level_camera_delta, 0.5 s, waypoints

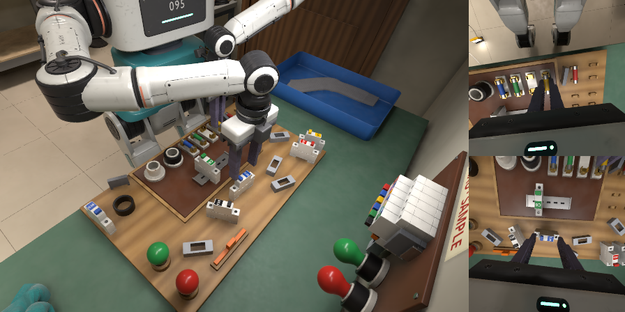R 61 499 421, 0 100 0, 70 0 72, 57. L -13 553 652, 0 100 0, 63 0 77, 12. Base. Camera 613, 6 74 67, 100 -8 0

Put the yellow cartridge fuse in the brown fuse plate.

R500500500 L500511500500500500488 B500500500
